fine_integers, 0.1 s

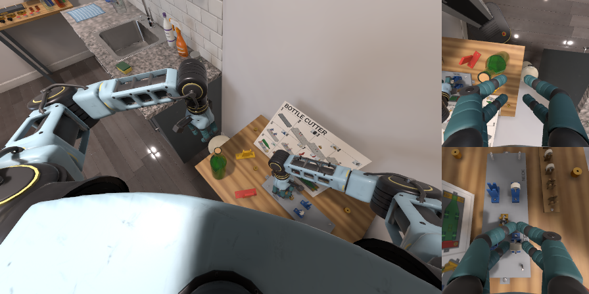R 297 -256 84, -30 -43 -85, -81 59 -1, 0, tips 19 -5 131, 19 8 131, -19 18 131, -19 -17 131. L 377 138 354, 1 0 -100, 51 86 1, 26, tips 18 21 131, 19 -21 131, -19 -21 131, -19 20 131. Base. Camera 115 14 804, 43 10 -90, 22 -98 0
29742,-25613,8442,11902,-23503,3454,0,1856,-476,13078,1857,829,13085,-1857,1777,13095,-1857,-1693,13113,37740,13822,35351,8209,30266,100,2559,1835,2080,13136,1857,-2099,13127,-1857,-2069,13099,-1857,2044,13101,0,0,0

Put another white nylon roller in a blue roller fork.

29573,-25767,8392,11942,-23573,3389,0,1855,-247,12975,1857,522,12890,-1857,1373,12990,-1857,-1284,13005,37738,13827,35351,8209,30267,109,2556,1836,2066,13164,1857,-2130,13135,-1857,-2156,13130,-1857,2076,13109,-6,11,1
